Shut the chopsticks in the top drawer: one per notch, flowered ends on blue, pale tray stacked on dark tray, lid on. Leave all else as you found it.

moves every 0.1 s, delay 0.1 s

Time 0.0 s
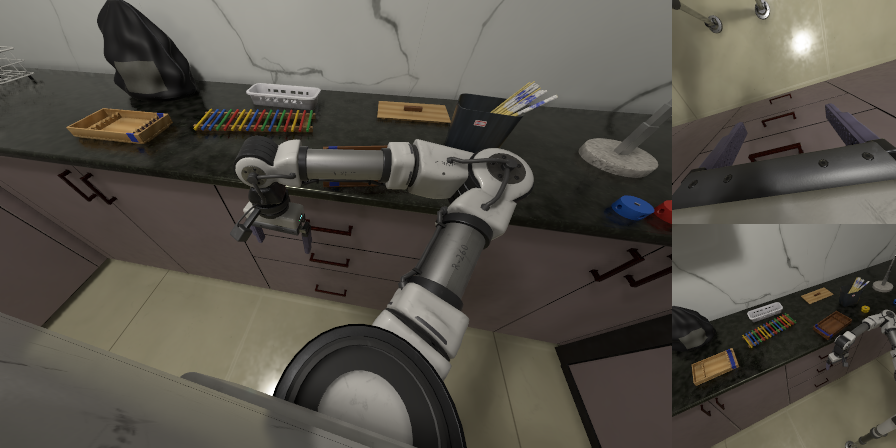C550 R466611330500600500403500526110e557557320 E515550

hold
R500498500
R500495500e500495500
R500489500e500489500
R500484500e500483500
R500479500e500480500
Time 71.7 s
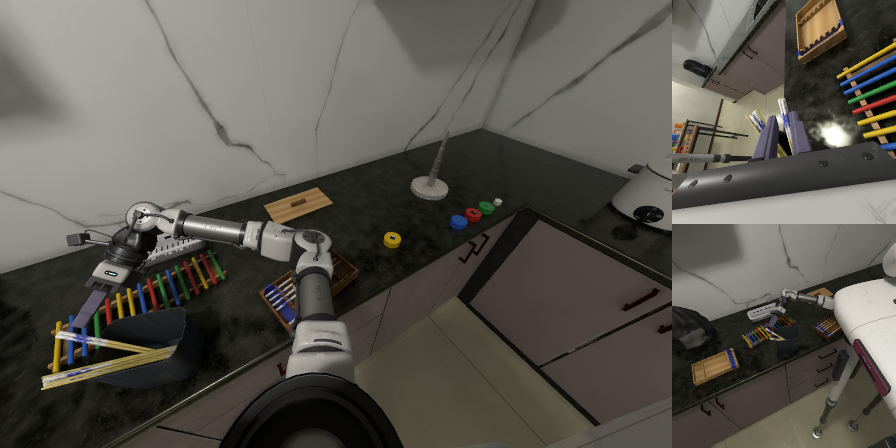C542 R370611297465544417442559556017e481601335 E486543

R495505489
R496504492500500500483
R498503495
hold
R500500500
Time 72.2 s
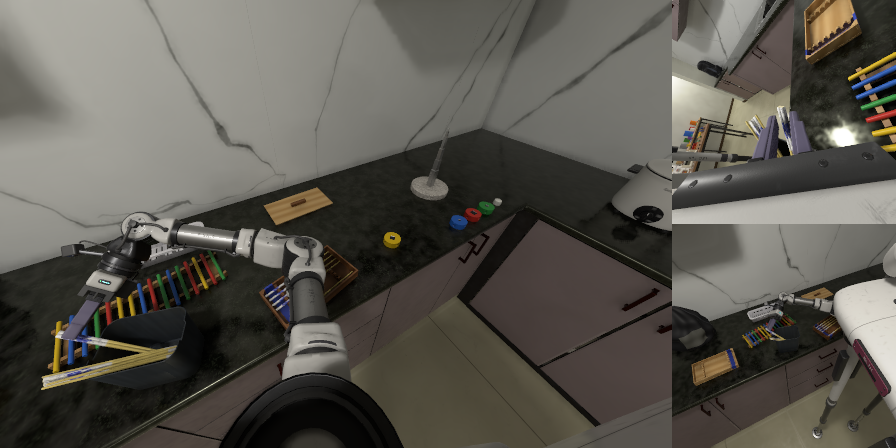C542 R369613294465543417441559555010e479603334 E486543

hold
hold
hold
hold
R491490500502502500500
R479480500505505500500
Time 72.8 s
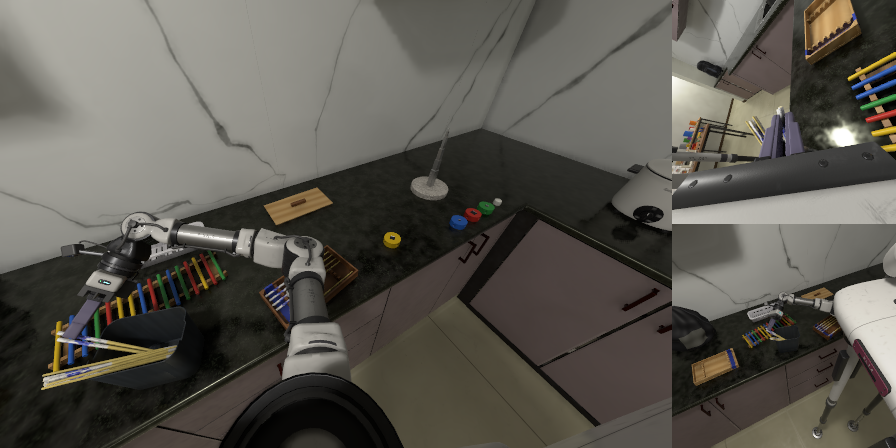C542 R367611294464544418442559557006e478602334 E486543

R465470501513512500500
R456464504521519501500
R452460505526523499500
R452462506528523495500
R461473507529518484500
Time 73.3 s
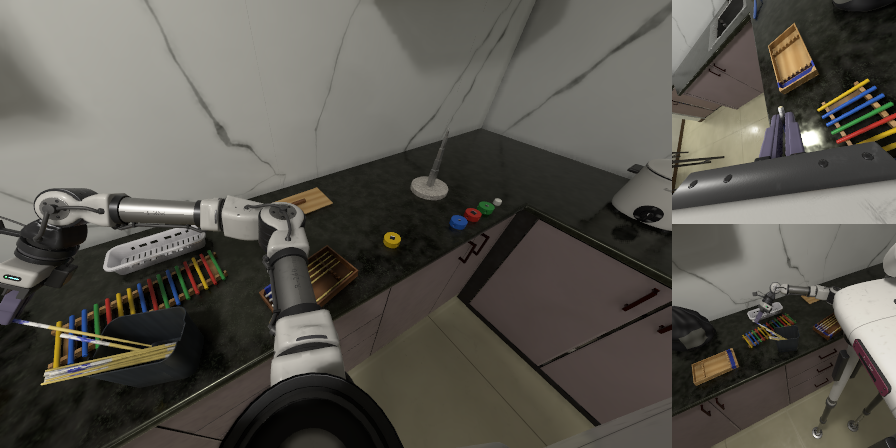C542 R343592296446573458470529591006e466570334 E486543

R472484507527513472500
R482490507525511466500
R490491507523509466500
R512492509517504474500e463482460
R538495511511498484500e503495498
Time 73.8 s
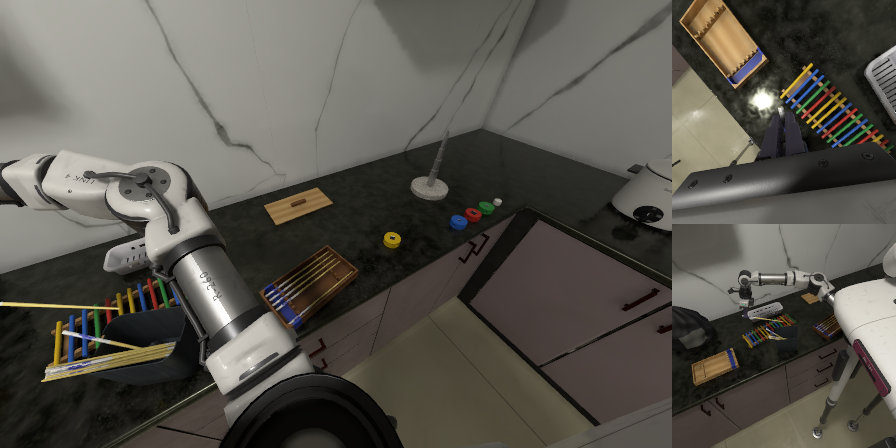C542 R339587299486599495490504599006e437544310 E486543

R557500516505493492500
R565502515501490496500e551499537
R567505513500489497500e556507538
R567507513500489497500e558511534
R566509514499490498500e560508527
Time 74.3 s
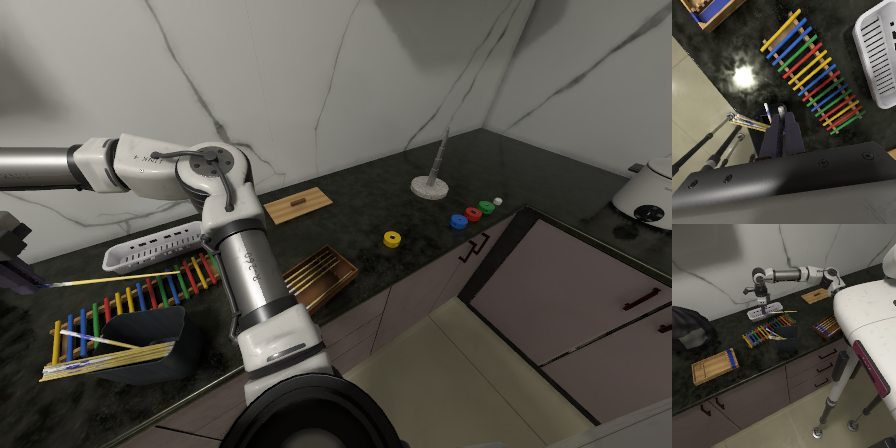C542 R371588306494600500475499597006e462545326 E486543

R566511513499490498500e562507522
R566514513499489498500
R565517513500489498500
R564522513500490498500
R563525512500490498500e562513503
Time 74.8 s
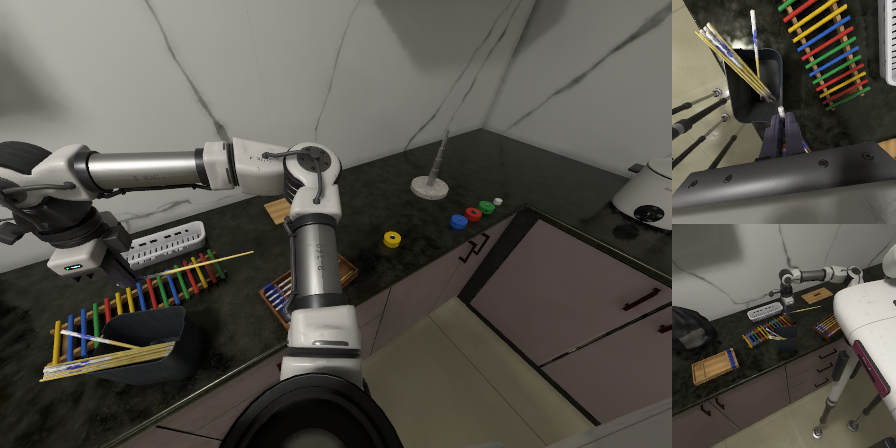C542 R407597314497600500456499590006e494550334 E486543

R561528512499490498500e563515499
R560531512499490499500e561520495
R557535511500491499500
R555538511500491499500
R552540510500491499500
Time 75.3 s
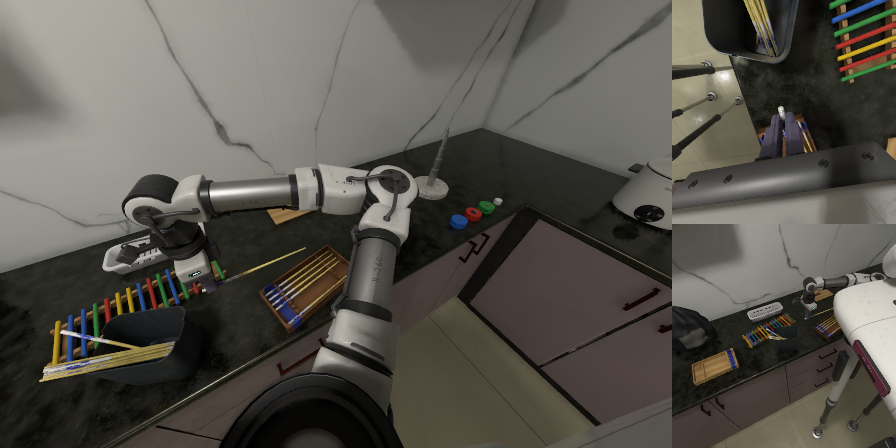C542 R437615321498600499441500581006e526561331 E486543

R550542510500492499500
R548544510501493499500
R545544509501493499500
R536536507501494499500
R525525505500496499500
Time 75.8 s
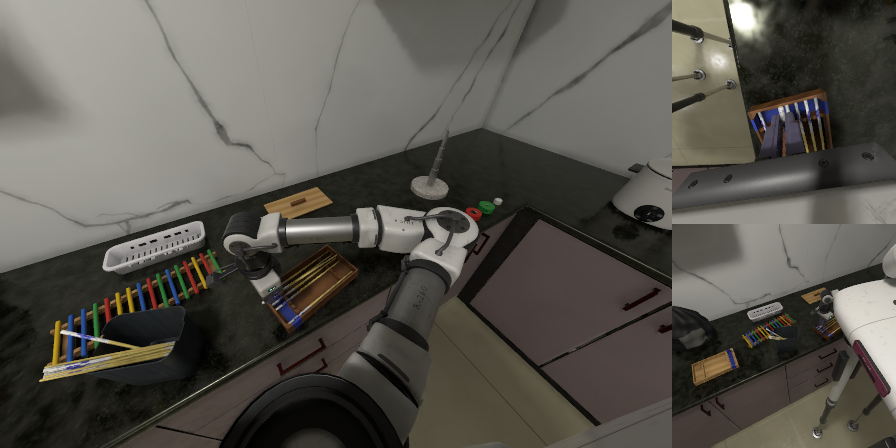C542 R460636326499600500432500573006e550574319 E486543

R515514503500498499500
R507507502
hold
R500500500500500500500
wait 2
R500509500
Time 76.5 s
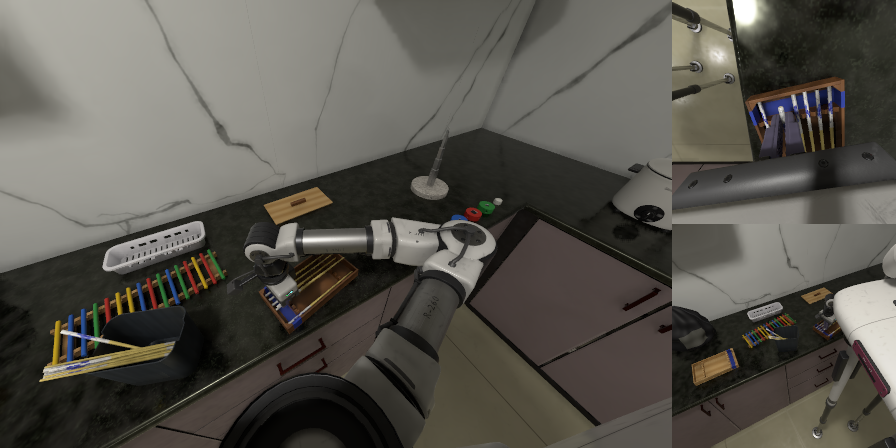C542 R462638326500600500431500572006e553576317 E486543

R501517500
R500518500
R500514500
R500512500
R500510500500500500510
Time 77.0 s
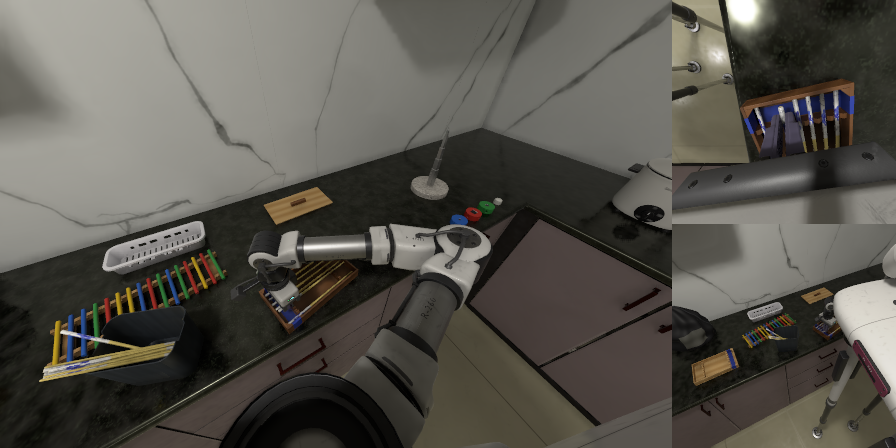C542 R463646326500600500431500572006e553579317 E486543

R500506500500500500504
hold
hold
R500500500
hold
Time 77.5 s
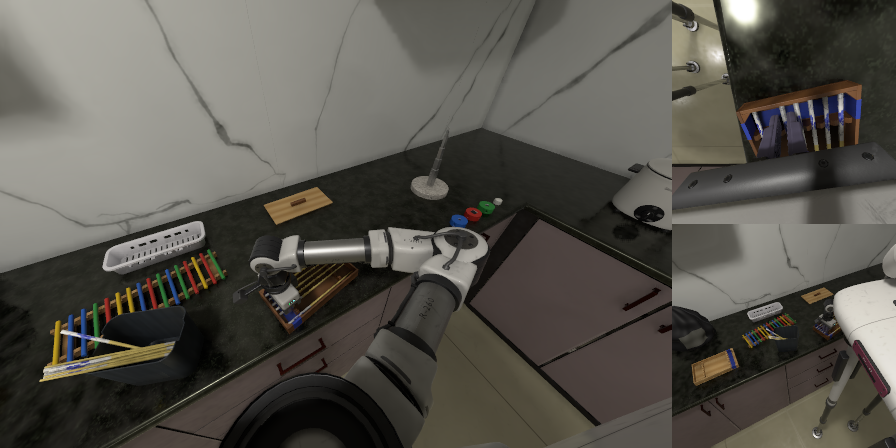C542 R463648326500600500431500572010e553580317 E486543

hold
R500486500
R498471500500500500504
R491458497500501500500e494482505
R481452493500503500500
R471449490499504501500
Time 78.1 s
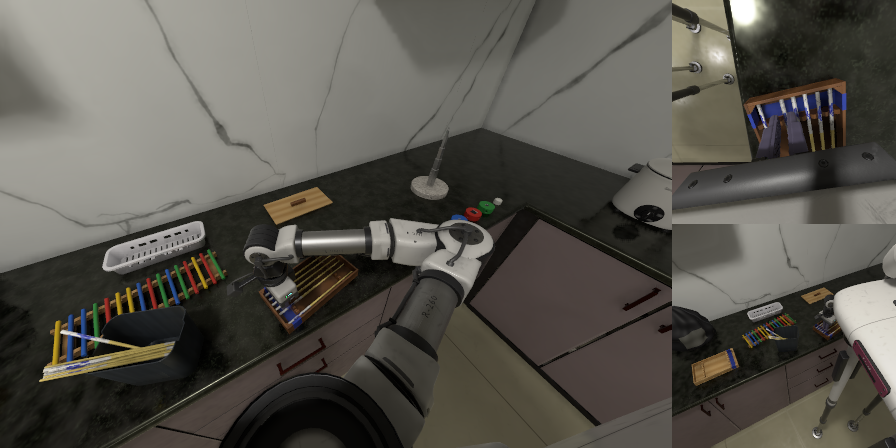C542 R460634325500600500432500573014e550572319 E486543

R464448488499505501500
R459450485499506501500
R456451484499507501500
R453454484498507501500
R450458483499507502500
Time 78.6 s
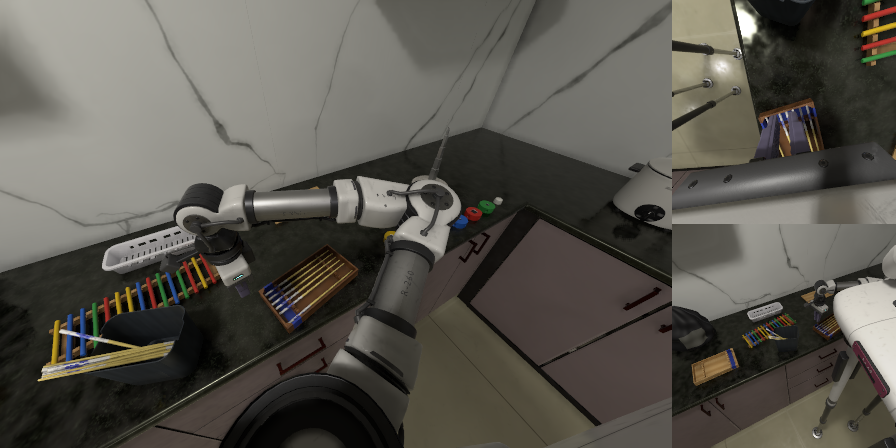C542 R438605317498600498441500580014e529556329 E486543

R447463481499508502500
R445467480499508502500
R443473479499509502500
R440479479499509502500e438489504
R438484479499509503500e435501504
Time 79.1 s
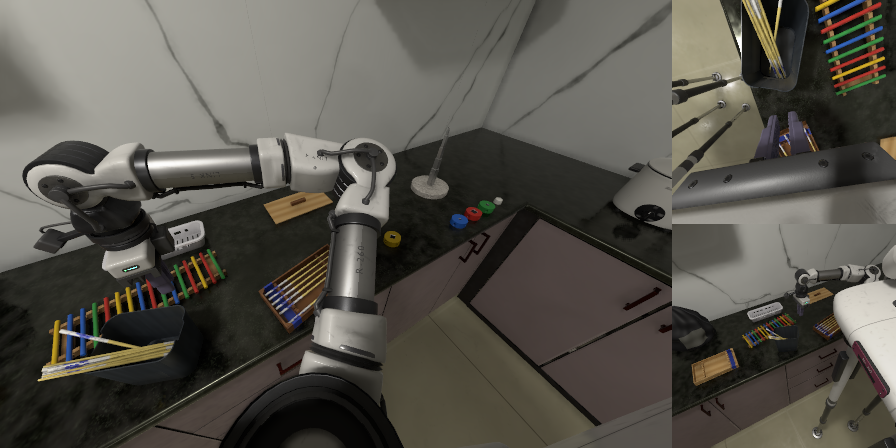C542 R412590307495600497452500588014e498544332 E486543

R437489478499509503500e437500498
R439494478499509502500
R442496480500509502500e443500488
R453498484500507503500e453509491
R467500489500505502500e468510494
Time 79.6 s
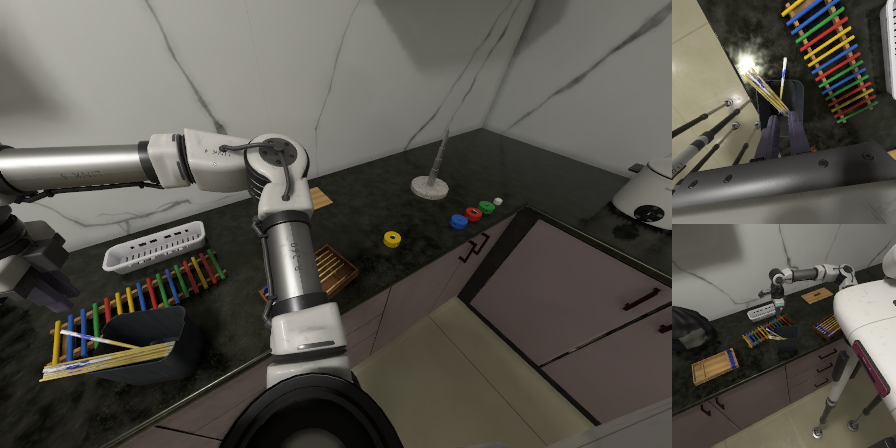C542 R378586295491600497468500595014e468545329 E486543

R483500495
R493500498500501501500
R498500500
hold
hold
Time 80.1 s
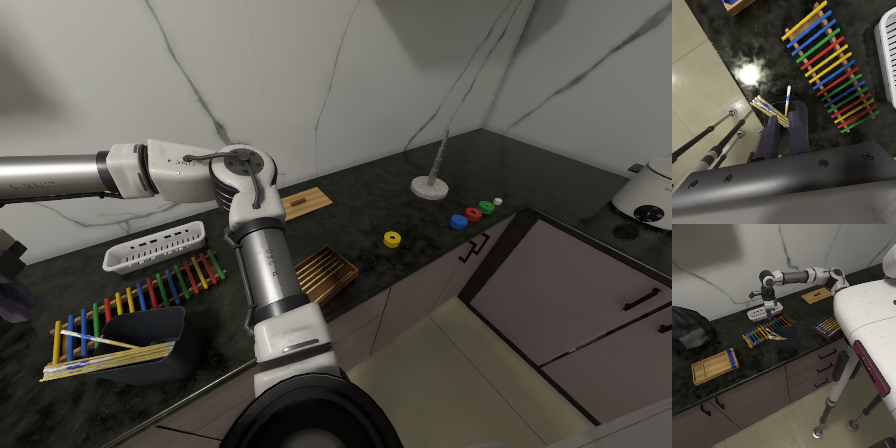C542 R374586294490599497470500595014e463547327 E486543

hold
R502514502497500511500
R505528504493500523500
R509536506490500531500
R509536505489500534500
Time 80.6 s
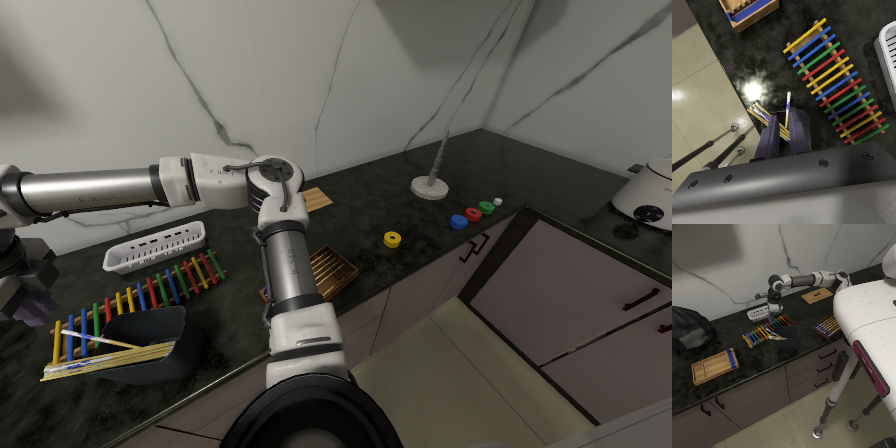C542 R375595295464593489471500596014e479559336 E486543

R508530503491499530500
R506522501493499523500
R504513501496500514500
R502506500498500507500
R501502500499500502500
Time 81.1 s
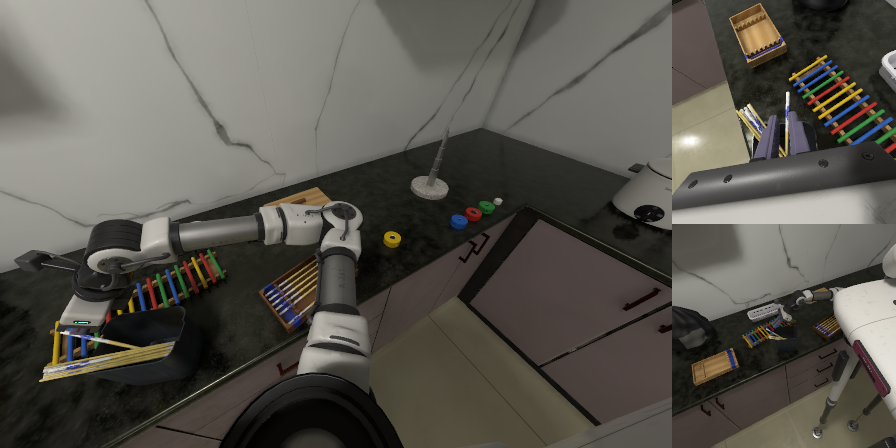C542 R378606296433572480470499595014e501583339 E486543

hold
hold
R493504499500510498500e489495501
R487508498500519497500
R484511497501522496500
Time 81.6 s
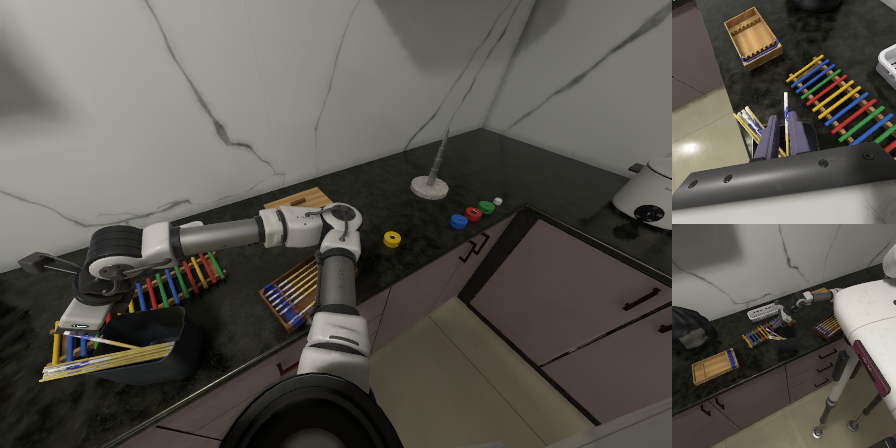C542 R375607296433573488483500599014e497581339 E486543

R485512498501519496500
R487512499500512498500
R490511500
R492509501
R494506500500500500486
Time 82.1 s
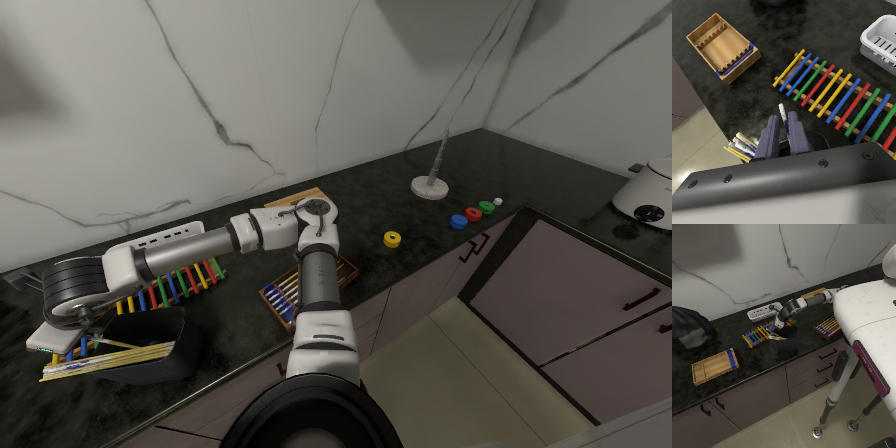C542 R369613296435576501502500600014e487579339 E486543

R497504500
hold
hold
hold
hold
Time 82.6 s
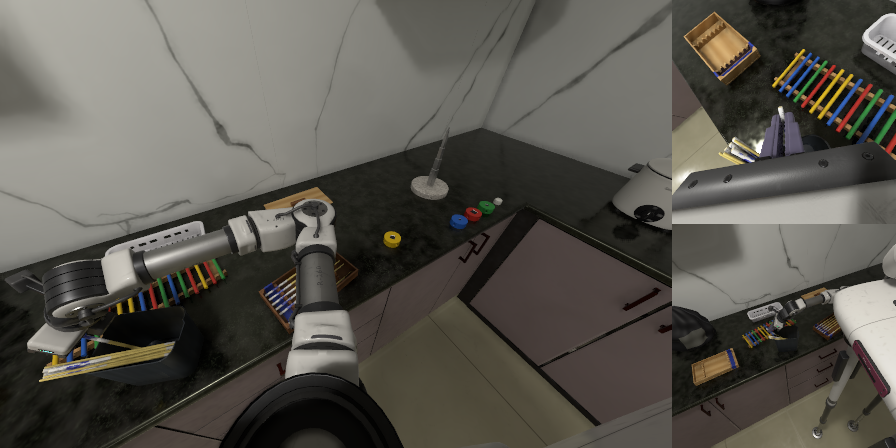C542 R368614296435576501502500600005e486580339 E486543

hold
hold
R490490500
R479479501
R467469501
R459463501501500500500
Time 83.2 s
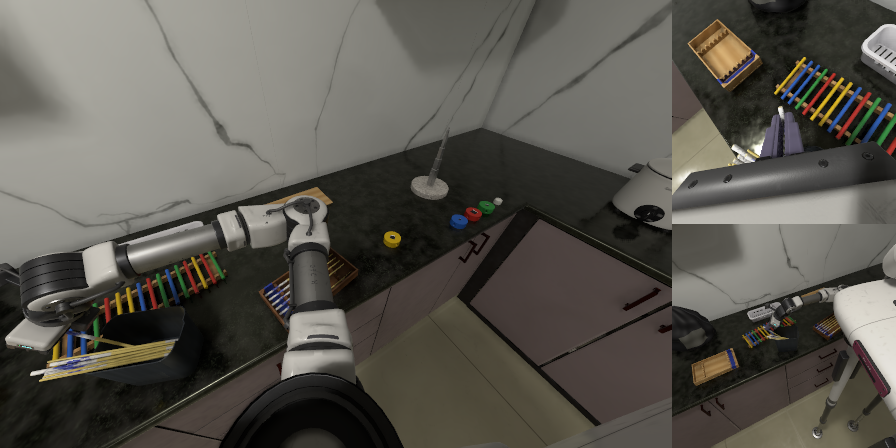C542 R358605296435576501502501600005e479575338 E486543

R454458501
R452457502501500499500
R454461503500500491500
R459469503500501481500
R471479501500501476500
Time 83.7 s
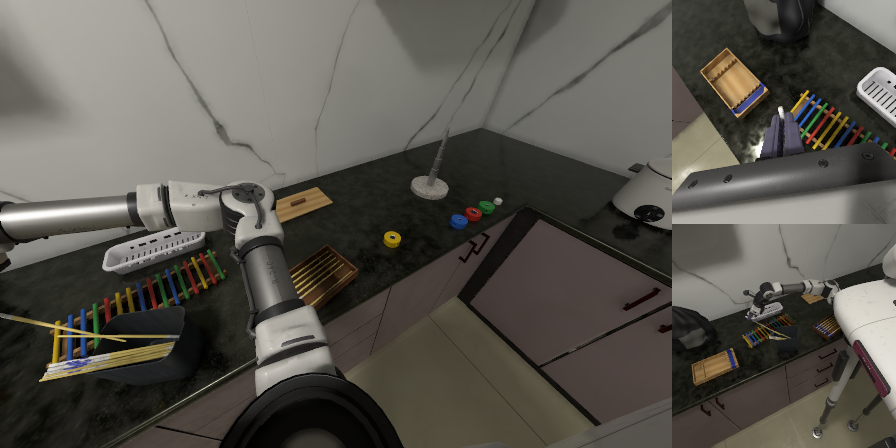C542 R335585296450587501501500600005e452560326 E486543

R483489500500501474500
R491493502500500473500
R506494504500498475500
R525495506501495479500
R544498511501493486500
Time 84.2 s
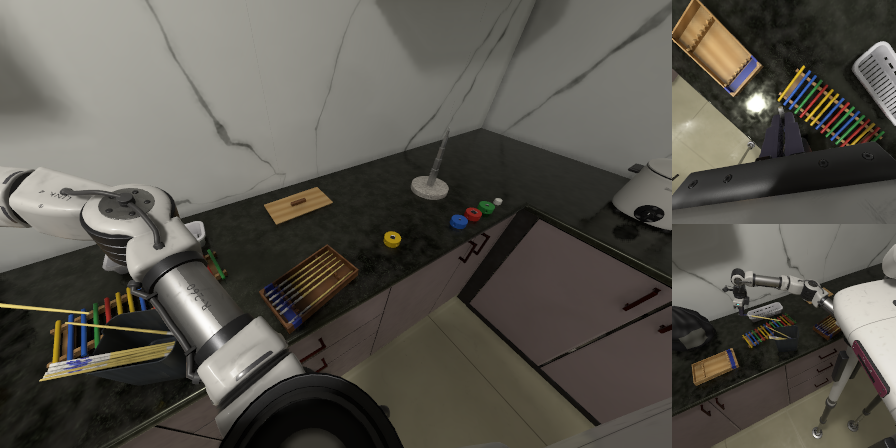C542 R339582298490600500496500600005e431551307 E486543

R558500513501491493500
R565503514500490497500
R567505513499489498500
R566507512499489498500e557510536
R566509512500489498500e559508530
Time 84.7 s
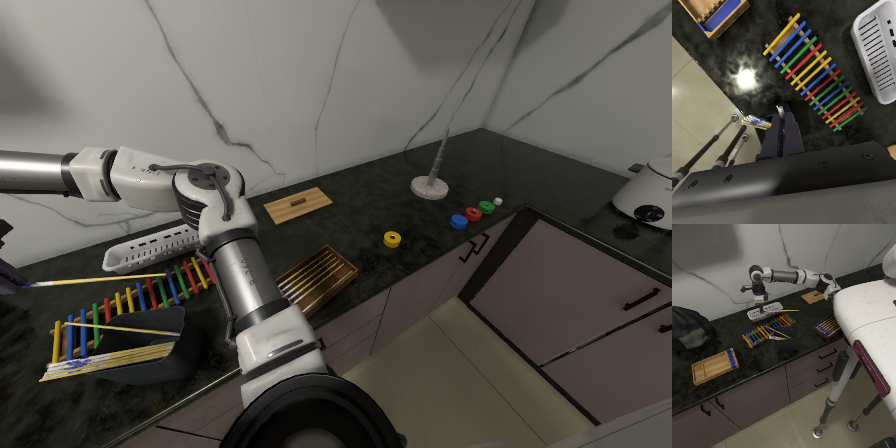C542 R369584304495600499479499598005e456551326 E486543

R566512512500490499500e564499523
R565514512500490499500e565500518
R564517512499490498500
R563520512499490498500e563512511
R562524512500490499500e567505504
